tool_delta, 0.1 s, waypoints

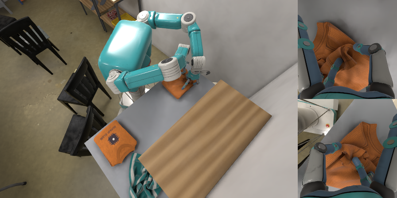R 171 903 654, 1 100 -1, 66 -1 -75, 37, tips 0 -25 123, 96 0 108, 0 25 123, -96 0 109. L 251 904 555, 1 100 -1, 66 -1 -75, 37, tips 0 25 123, 95 0 110, 0 -25 123, -95 0 110. Base. Camera 949, -6 90 42, 100 7 0

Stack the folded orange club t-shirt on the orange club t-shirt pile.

R501500499t500500500i501500500m500501500r500500500 L500500500500500500501t500500500i501500499m500500500r498500498 B500500500
